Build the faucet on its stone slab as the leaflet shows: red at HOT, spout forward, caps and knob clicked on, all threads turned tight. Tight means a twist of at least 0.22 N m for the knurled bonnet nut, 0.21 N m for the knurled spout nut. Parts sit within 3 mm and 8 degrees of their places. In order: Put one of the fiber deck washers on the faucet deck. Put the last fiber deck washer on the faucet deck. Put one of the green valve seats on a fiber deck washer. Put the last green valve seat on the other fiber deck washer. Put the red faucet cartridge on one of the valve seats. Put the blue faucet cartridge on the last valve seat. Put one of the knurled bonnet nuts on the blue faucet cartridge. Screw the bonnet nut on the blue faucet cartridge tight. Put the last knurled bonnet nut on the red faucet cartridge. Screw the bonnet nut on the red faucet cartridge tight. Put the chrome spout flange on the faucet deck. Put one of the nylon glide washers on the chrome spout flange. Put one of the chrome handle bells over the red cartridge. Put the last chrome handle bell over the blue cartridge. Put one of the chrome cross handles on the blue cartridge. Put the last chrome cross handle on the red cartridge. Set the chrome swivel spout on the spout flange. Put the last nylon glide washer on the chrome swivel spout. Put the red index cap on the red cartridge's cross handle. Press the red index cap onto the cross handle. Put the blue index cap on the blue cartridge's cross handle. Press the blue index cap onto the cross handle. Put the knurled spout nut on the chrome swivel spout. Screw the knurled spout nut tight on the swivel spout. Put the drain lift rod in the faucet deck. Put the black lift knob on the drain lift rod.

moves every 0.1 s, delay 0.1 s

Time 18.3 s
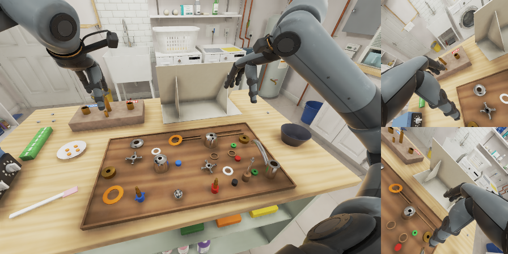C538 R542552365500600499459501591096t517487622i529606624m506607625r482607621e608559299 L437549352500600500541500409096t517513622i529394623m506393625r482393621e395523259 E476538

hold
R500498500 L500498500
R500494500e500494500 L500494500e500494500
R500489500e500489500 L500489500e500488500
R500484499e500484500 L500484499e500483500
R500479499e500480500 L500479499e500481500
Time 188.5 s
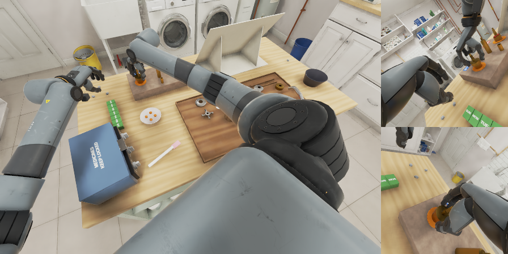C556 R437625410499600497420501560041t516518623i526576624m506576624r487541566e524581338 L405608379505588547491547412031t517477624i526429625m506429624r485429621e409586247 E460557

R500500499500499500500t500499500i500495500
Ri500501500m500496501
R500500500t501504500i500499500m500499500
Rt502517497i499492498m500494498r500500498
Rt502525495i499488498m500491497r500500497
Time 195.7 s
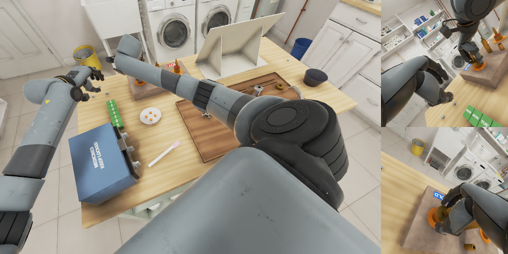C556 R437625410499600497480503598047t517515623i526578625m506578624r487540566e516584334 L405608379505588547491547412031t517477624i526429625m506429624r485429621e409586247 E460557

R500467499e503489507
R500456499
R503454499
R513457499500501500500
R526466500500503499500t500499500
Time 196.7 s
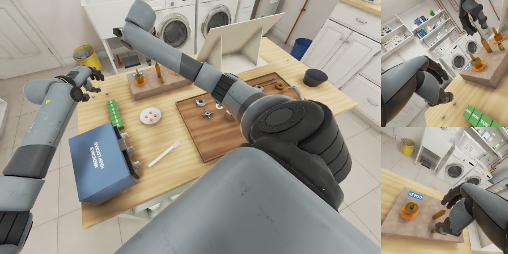C556 R459601410498600498489502599047t516515623i526578625m506578624r487540566e533583338 L405608379505588547491547412031t517477624i526429625m506429624r485429621e409586247 E460557

R554510500500507499500
R554510500500507499500
R553509499500507499500
R553509499500507499500
R553509500500507499500
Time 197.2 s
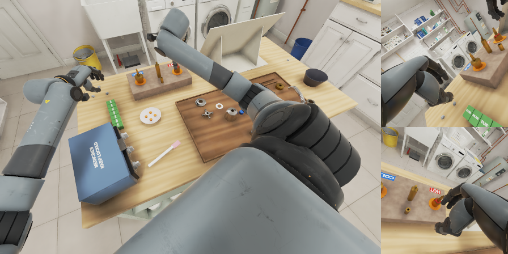C556 R488606409499600498503502600047t516515623i526578625m506578624r487540566e555588333 L405608379505588547491547412031t517477624i526429625m506429624r485429621e409586247 E460557

R553509500499507499500
R552509499499507500500e533500482
R553509499500507500500
R553508500500507499500
R553508500500507499500
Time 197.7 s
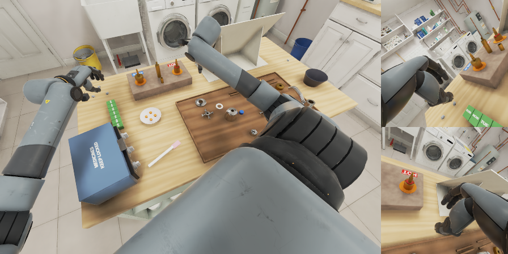C556 R520611409499600498517502599047t516515623i526578625m506578624r487540566e577590320 L405608379505588547491547412031t517477624i526429625m506429624r485429621e409586247 E460557

R552509499500507499500
R552509499500507499500
R553509500501507499500
R553509500501507500500
R553509499500507500500e517497481
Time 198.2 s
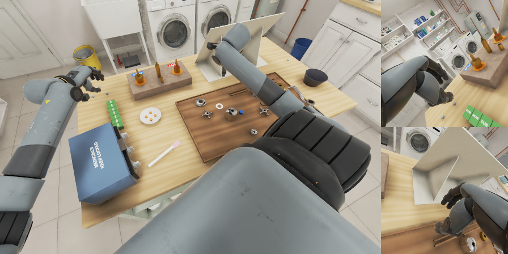C556 R549616409500600499530501595047t516515623i526578625m506578624r487540566e587591308 L405608379505588547491547412031t517477624i526429625m506429624r485429621e409586247 E460557

R553508499500507499500
R552508500500507499500
R552509500500507500500
R553509500501507500500
R553509500501508499500
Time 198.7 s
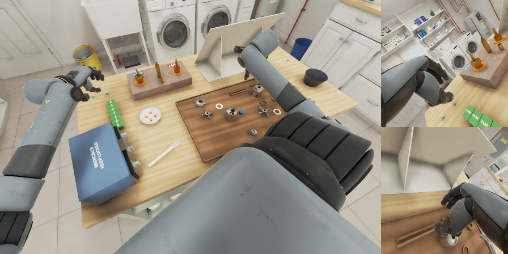C556 R578621408499600499542501591047t516515623i526578625m506578624r487540566e594590300 L405608379505588547491547412031t517477624i526429625m506429624r485429621e409586247 E460557

R553509499500508499500e508495492
R553508500500507499500
R553508500501507499500
R553509500501507500500
R550511499500506500500
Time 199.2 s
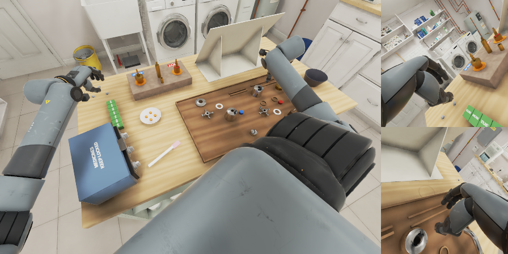C556 R607626408500600500554500584047t516515623i526578625m506578624r487540566e597588297 L405608379505588547491547412031t517477624i526429625m506429624r485429621e409586247 E460557

R537516500500505500500
R523520500501504499500
R510513500
R502505499
hold
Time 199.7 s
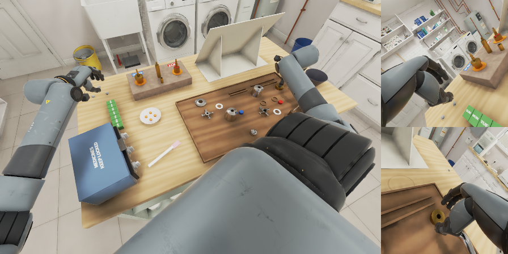C556 R621633408500600500559500580047t516515623i526578625m506578624r487540566e596588298 L405608379505588547491547412031t517477624i526429625m506429624r485429621e409586247 E460557

hold
R500499500
hold
hold
R500499501
hold
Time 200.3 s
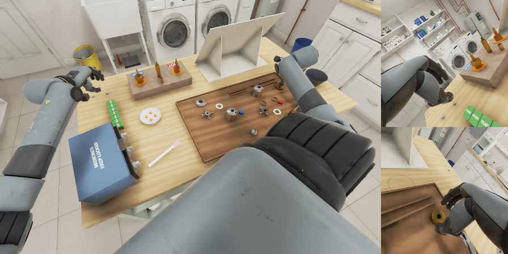C556 R622633408500600500559500580047t516515623i526578625m506578624r487540566e596588298 L405608379505588547491547412031t517477624i526429625m506429624r485429621e409586247 E460557

hold
hold
R500507499
R501514498
R501517499
R500514500
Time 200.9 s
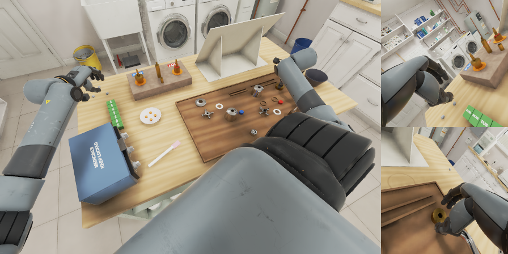C556 R622636408500600500559500580047t516515623i526578625m506578624r487540566e595589298 L405608379505588547491547412031t517477624i526429625m506429624r485429621e409586247 E460557

R500509500
hold
hold
Rt500503500i500498500m500497500
Rt500505500i500495500m500495500
hold
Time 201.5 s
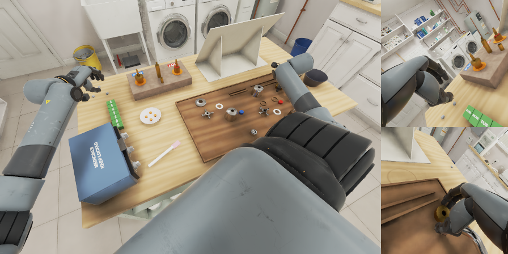C556 R622640408500600500559500580045t516515623i526577625m506577624r487540566e594590298 L405608379505588547491547412031t517477624i526429625m506429624r485429621e409586247 E460557

Rt500504500i500495500m500495500
Rt500504500i500496500m500496500
Rt501500500i500500501m500499500
Rt501512498i500495499m500496498r500500499
Rt502524494i499489497m500490496r500500497
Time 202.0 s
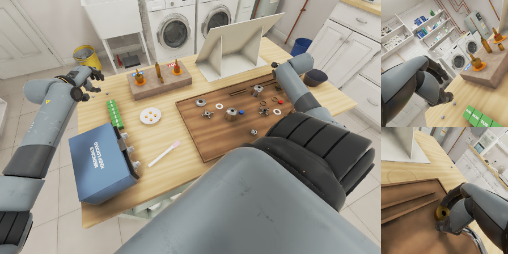C556 R622640408500600500559500580038t517518623i526573625m506572625r487540566e594590298 L405608379505588547491547412031t517477624i526429625m506429624r485429621e409586247 E460557

Rt503532491i499485496m500486495
Rt503530491i499485496r500500497
Rt503531491i499483496m500485496r500500497
Rt502524494i499486497m500488497
Rt502519496i499489498m500490498r500500497
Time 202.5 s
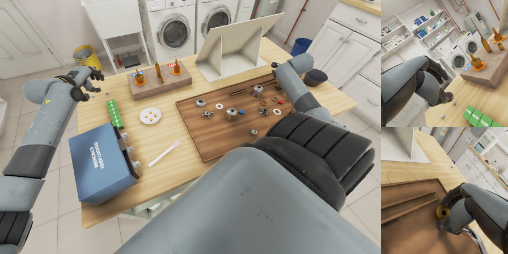C556 R622640408500600500559500580033t516521623i526572625m506571624r487540562e594590298 L405608379505588547491547412031t517477624i526429625m506429624r485429621e409586247 E460557

R500498499t502515497i499491498m500493498r500500497
R500490499t502513497i499492498m500494498
R498480499500499500500t501511498i499493498m500495498r500501498e507492499
R488470498500496500500i500494499r500501498e510490495
R476464495500493500500t501514498i499492499m500494499
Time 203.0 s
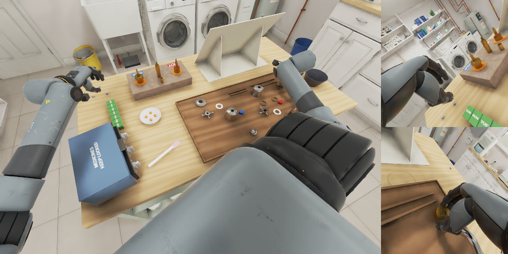C556 R621636407500600500559500581035t517520623i526572624m506571624r487541558e596589297 L405608379505588547491547412031t517477624i526429625m506429624r485429621e409586247 E460557

R461473491500488500500t502520496i499490498m500491498r500501499
R450484490500485500500t502523495i499488498m500490497
R446491489499484500500i499488497r500501499
R446492490499483500500t502519495i499489497
R446492489499483501500t501517496i499490497m500492497e503499494
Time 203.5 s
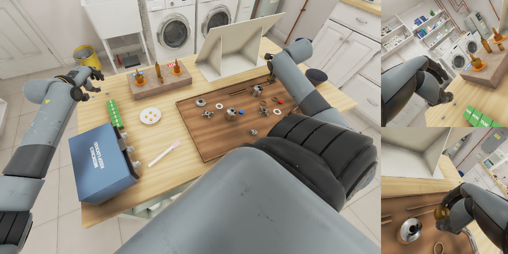C556 R600624404501600501540499592034t516521623i526572625m506571625r486542557e599588291 L405608379505588547491547412031t517477624i526429625m506429624r485429621e409586247 E460557

R445491489500483501500t501515497i499491498m500493498e502498496
R445491489500483500500e501498500
R445491490500483500500t502518496
R445491493500483501500m500492497
R445491497500483501500
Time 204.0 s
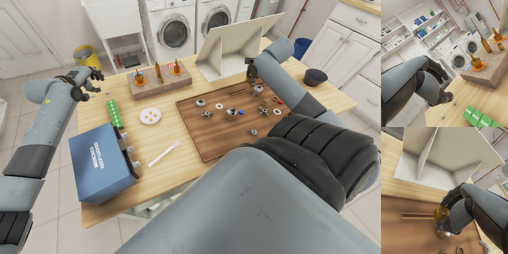C556 R571620398500600501509499600034t516520623i526571625m506571625r486543556e599588290 L405608379505588547491547412031t517477624i526429625m506429624r485429621e409586247 E460557

R445491502500482501500
R446491506500482500500
R447491511500483500500
R448490515500483501500
R449490520500483501500
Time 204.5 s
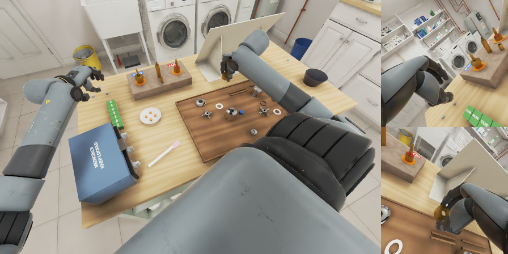C556 R541615400500600500477500597034t516521623i526572625m506570624r486543556e595586302 L405608379505588547491547412031t517477624i526429625m506429624r485429621e409586247 E460557

R451490524500483501500i499490498
R452490526501483501500
R452490526501483500500
R452490526501484500500
R451490527501484501500
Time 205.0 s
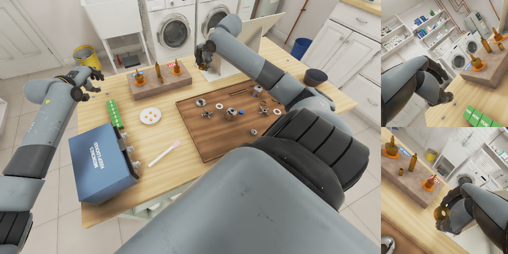C556 R512610414500600500444500583034t516520623i526571625m506570624r486543556e577579327 L405608379504588547491547412031t517477624i526429625m506429624r485429621e409586247 E460557

R451491527501484501500
R453492526501484501500
R457498523501485501500
R465507519501488501500
R480515511
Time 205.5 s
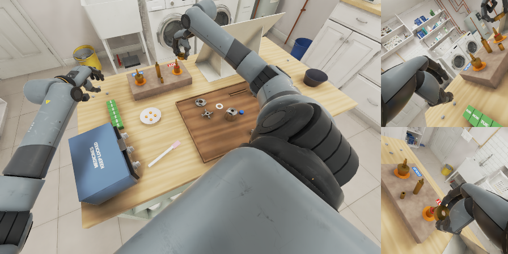C556 R489607427500600500424500565034t516520623i526571625m506570624r486543556e557575339 L405608379505588547491547412031t517477624i526429625m506429624r485429621e409586247 E460557

R493519503501498500500
R500514500
hold
hold
hold
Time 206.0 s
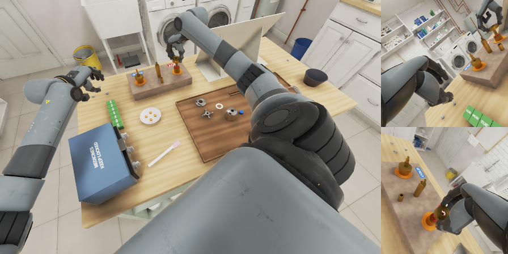C556 R484614430500600501420499561034t516520623i526571625m506570624r486543556e550576341 L405608379505588547491547412031t517477624i526429625m506429624r485429621e409586247 E460557

hold
hold
R500505501
R500510503
R499511503
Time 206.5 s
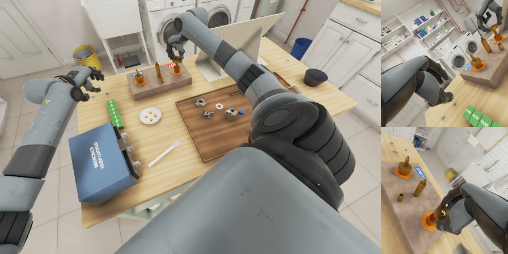C556 R484615430499600501420499561034t516520623i526571625m506570624r486543556e549576341 L405608379505588547491547412031t517477624i526429625m506429624r485429621e409586247 E460557

R499508501
R499504499
hold
hold
hold
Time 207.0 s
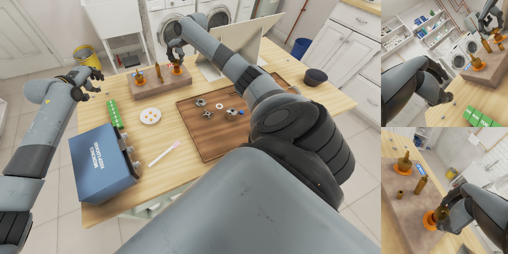C556 R484618431499600501420499561034t516520623i526571625m506570624r486543556e548577340 L405608379505588547491547412031t517477624i526429625m506429624r485429621e409586247 E460557

R501502501497495501500
R502503502494489503500
R502503502493488504500
R502503501494490503500
R500502500497494502500
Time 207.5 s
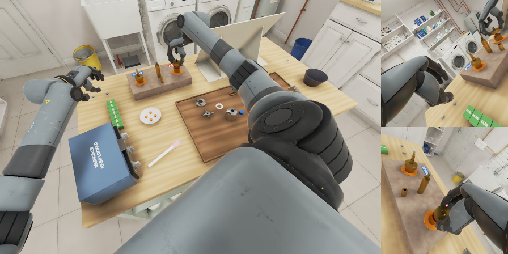C556 R484620431496600492413500549034t516520623i526571625m506570624r486543556e541572343 L405608379505588547491547412031t517477624i526429625m506429624r485429621e409586247 E460557

R500501500
R500501499500504500500
R500501499499510499500
R500501499499512499500
R499500499499511499500
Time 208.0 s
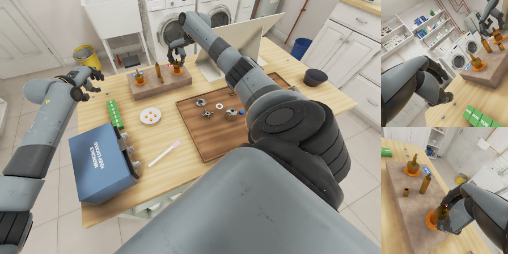C556 R484621431495599490414501552034t516520623i526571625m506570624r486543556e542573343 L405608379505588547491547412031t517477624i526429625m506429624r485429621e409586247 E460557

R499500498499510499500
R499500498499510499500
R499499499499509499500
R500500499500508499500
R499500499503502498500
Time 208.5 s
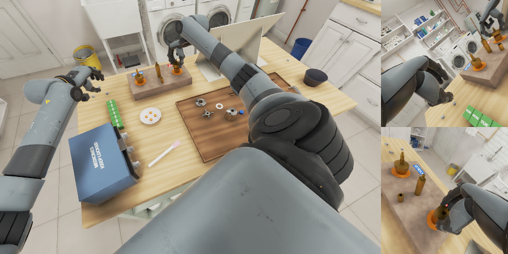C556 R484621430495599489427504568034t516520623i526571625m506570624r486543556e546577341 L405608379505588547491547412031t517477624i526429625m506429624r485429621e409586247 E460557

R499500499506496496500
R500501500507492495500
R500501500506490496500
R500500500504493498500
hold
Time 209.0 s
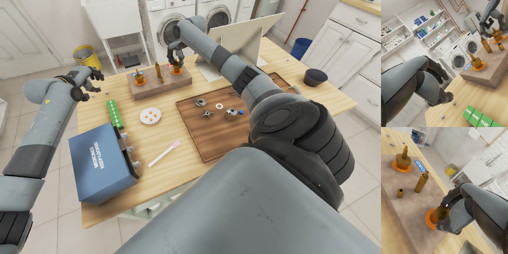C556 R484622431501600498422502562034t516520623i526571625m506570624r486543556e547577341 L405608379505588547491547412031t517477624i526429625m506429624r485429621e409586247 E460557

hold
hold
R500505499
R500509499
R500507500
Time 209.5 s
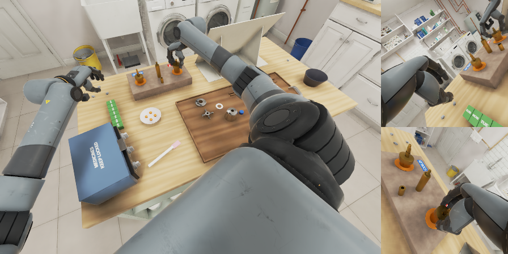C556 R484624430502600500420502561034t516520623i526571625m506570624r486543556e547578340 L405608379505588547491547412031t517477624i526429625m506429624r485429621e409586247 E460557

hold
Rm500493498
hold
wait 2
R500500500500502500500
R500500500500506500500
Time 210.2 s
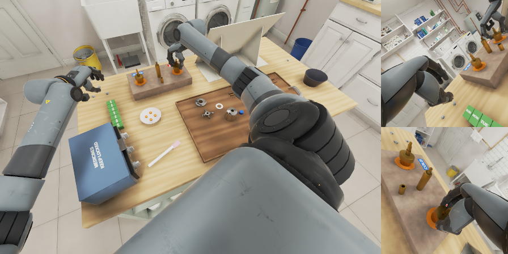C556 R484624431502600500421502561034t516520623i526571625m506570624r486543556e547578340 L405608379505588547491547412031t517477624i526429625m506429624r485429621e409586247 E460557

R500500500500515500500
R500501500500525500500
R500501500500535500500
R500501500500542500500
R500501500500545499500
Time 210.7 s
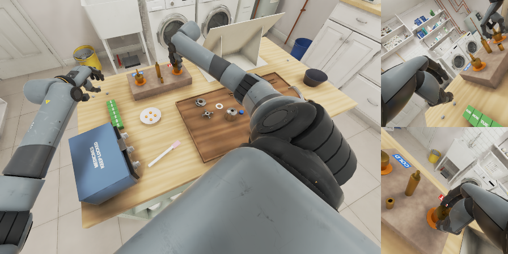C556 R484624431502600499454502589034t516520623i526571625m506570624r486543556e548582338 L405608379505588547491547412031t517477624i526429625m506429624r485429621e409586247 E460557

R500501500500546499500
R500501501501546500500e469501501
R500501501501546500500
R500502501500545499500
R500502501500543499500
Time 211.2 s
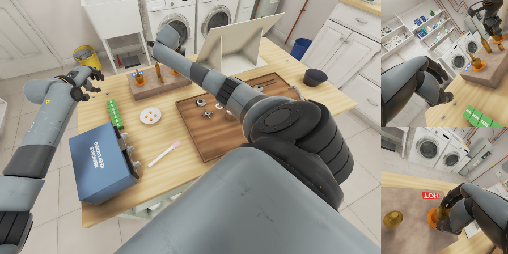C556 R484624431501600500536500593034t516520623i526571625m506570624r486543556e535584338 L405608379505588547491547412031t517477624i526429625m506429624r485429621e409586247 E460557

R500502500500534499500
R500502501500522499500t502515498i500494499m500495499
Rt501505500i500498500m500498500
R501502500500498500500t501500500i500501500m500501500
R501502500499485500500t501499500i500501500
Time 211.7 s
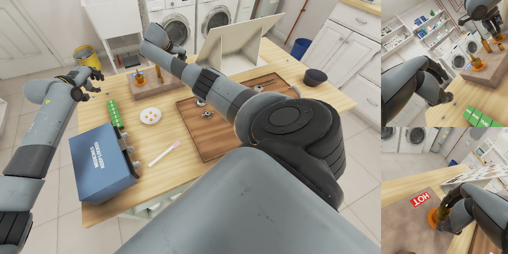C556 R484624431502600500571498571036t515519624i526571625m506571625r486543556e518578338 L405608379505588547491547412031t517477624i526429625m506429624r485429621e409586247 E460557

R501502501499472500500t501498500i500502500m500502500
R500501500499461500500t500498500i500502500m500502500e547516500
R501499499499454500500i500502500m500502500
R501498499499451500500
R500499499499450500500
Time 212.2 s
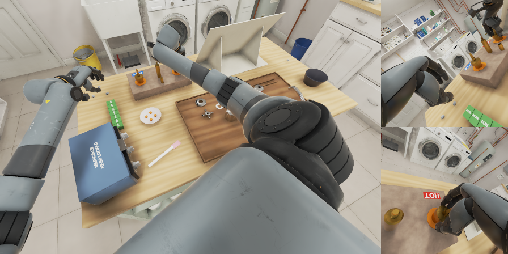C556 R484625431503600499516500599041t515516624i526574625m506573624r486543556e535584337 L405608379505588547491547412031t517477624i526429625m506429624r485429621e409586247 E460557

R500499500499450501500t501501500i500501500m500502500r500499505
R500499500499450501500t501502500
R500499500499451501500i500501500r500499505
R500498501499453501500t501503500i500497500m500498500r500499507
R499498501500464501500t501506500i500495500m500495500
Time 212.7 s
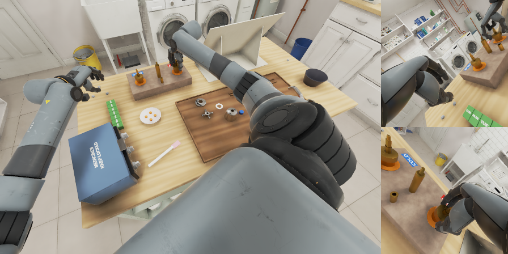C556 R484625431503600499426503567041t516518624i526575625m506575624r487541562e547579340 L405608379505588547491547412031t517477624i526429625m506429624r485429621e409586247 E460557

R499498500500476501500
Rt500505499i500498499m500499499
R500499499500501501500t501517496i499491498m500495498r500500498
R500499499500514501500t502528492i499486496m500490496r500500497
R500499500500526500500t503530491i499484496m500488496
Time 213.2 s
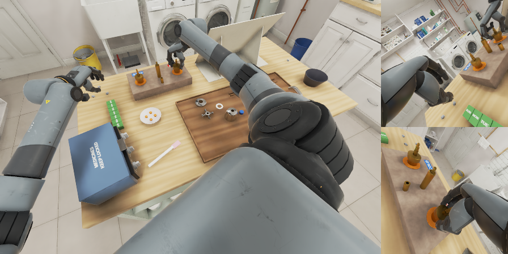C556 R484625430502600499418502558034t516522623i526573625m506571624r487541565e546577340 L405608379505588547491547412031t517477624i526429625m506429624r485429621e409586247 E460557

R500499500500538500500t504530491i499483496m500487496r500500497
R500499500501545500500t504529491r500500497
R499499500501548500500t504527493i499485497m500489497
R499500501501550500500t504524493i499487497m500491497r500500497
R500500501501550500500t504520495i499489498m500492498
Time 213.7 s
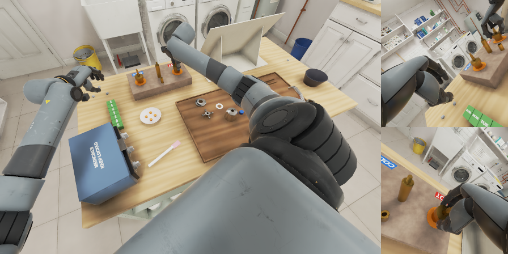C556 R484625430502600499477502597033t515522623i526572625m506570624r487541561e547583337 L405608379505588547491547412031t517477624i526429625m506429624r485429621e409586247 E460557

R500500501501550500500t504517496i499491498m500495498r500501497e462498502
R500500501501550500500t503514497i499492499m500496499
R500501501500548499500t503513498i499493499m500497499r500501498
R499501501500537499500r500501498
R499501501500524499500t503512498i500495499r500501499
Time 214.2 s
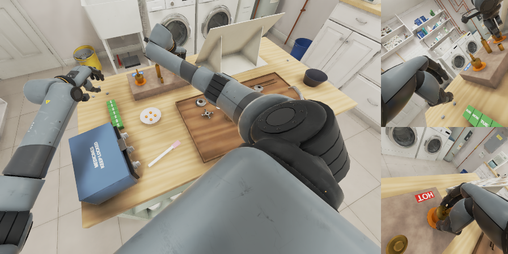C556 R484624431501600500565499576034t515520623i526571625m506570624r487542557e521579338 L405608379505588547491547412031t517477624i526429625m506429624r485429621e409586247 E460557

Rt501505500i500498500m500499500
R500501501500500500500t501500500i500501500m500500499r500499501
R500500501500486500500t501499500i500501500m500501500
R500500501499473500500t501498500i500502500m500502500
R501501500499462499500t501498500i500503500m500502500e546516500
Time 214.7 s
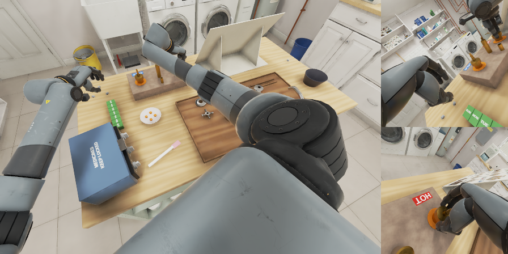C556 R484624431502600500561499579038t515518624i526572625m506572624r487541557e520579338 L405608379505588547491547412031t517477624i526429625m506429624r485429621e409586247 E460557

R501500499499455500500t500498500m500502500
R502500498499451500500
R501499499499450500500i500501500r500500502
R500499500499450500500t500501500m500501501r500499505
R499499500499451501500t501502500r500499505
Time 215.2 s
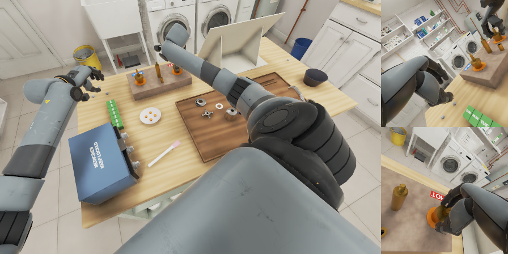C556 R484624431503600500472501596043t516516624i526575625m506574624r487541559e546583337 L405608379505588547491547412031t517477624i526429625m506429624r485429621e409586247 E460557

R500500500499452501500m500501500r500499506
R501500500499453501500t501503500i500497500m500498500r500500505
R500498501499462501500t500506500i499494500m500495500
R499499500499475501500
R499499499499488501500t500503499i500497499m500499499
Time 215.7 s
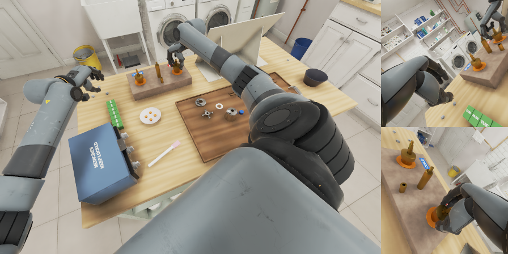C556 R484625431503600500415503552036t517519624i526573625m506571625r487540566e545576341 L405608379505588547491547412031t517477624i526429625m506429624r485429621e409586247 E460557

R500499500500499501500t501515497i499493498m500495498r500500498
R500500500500513500500t502522495i499490498m500492497r500500497
R500499500500526500500t502521495i499491498
R500499500500537500500t502521495i499490498r500500497
R500500500501544500500t503521494i499489497m500492497r500500497
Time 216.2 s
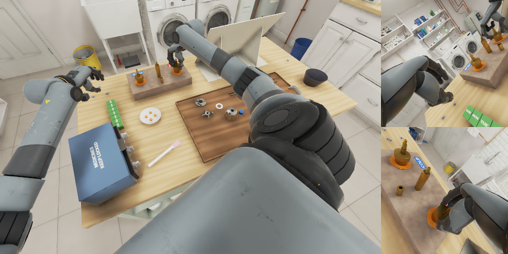C556 R484625431503600499430503571034t516521623i526572625m506571624r487540564e548578340 L405608379505588547491547412031t517477624i526429625m506429624r485429621e409586247 E460557

R500500500501548500500t503522494m500491497
R500500500501549500500r500500497
R500500501501550500500
R500500501501550500500t503521495m500492498r500501497e462498503
R500500501500550500500
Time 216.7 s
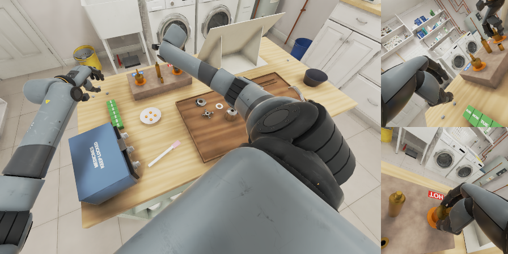C556 R484625430501600499521500598033t516521623i526571624m506570624r487541559e538584338 L405608379505588547491547412031t517477624i526429625m506429624r485429621e409586247 E460557

R500500502500548499500
R500500501500539499500t503519496i499491499m500494498r500501498
R500501501501526499500i499492499
R500501501500513499500t504518496i499493498r500501499
Rt505516497i500494498m500495498
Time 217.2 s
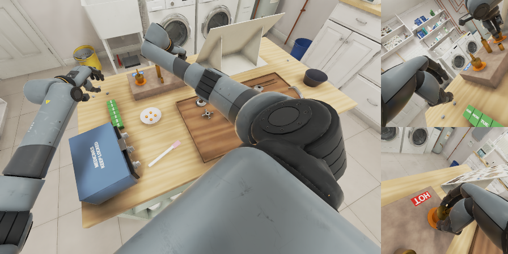C556 R484624431502600500573499568034t515521623i526571625m506570624r486542556e517577339 L405608379505588547491547412031t517477624i526429625m506429624r485429621e409586247 E460557

R500501501500501500500t505515497
Rt505516497
Rt505520496i499491499m500493498
Rt504518496i499492498m500494498
R501501501499498500500t501508499i500497499m500497499
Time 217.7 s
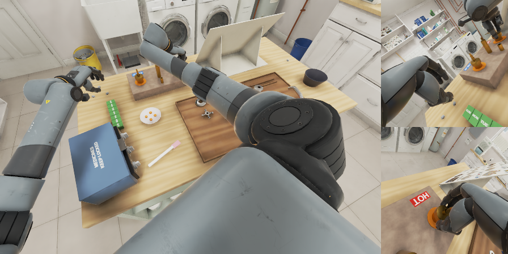C556 R484624431502600500573499568034t516521623i526571625m506570624r486543556e516577339 L405608379505588547491547412031t517477624i526429625m506429624r485429621e409586247 E460557

R501501501499496500500t500499500i500501500m500501500
R501501501499486500500t500499500i500501500
R500501501499474500500t500498500i500502500m500502500
R501501500499464500500i500502500m500502500
R501500500499455500500e551511499
